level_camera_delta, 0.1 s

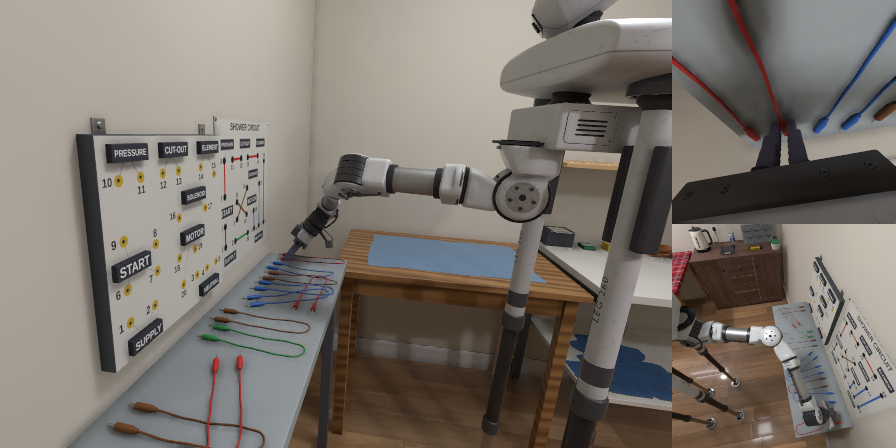R -145 431 1233, -58 81 3, -4 1 -100, 10. Base. Camera 1247, 1 24 97, 100 -6 0

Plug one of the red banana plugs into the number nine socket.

R507470487500500500490 B500500500
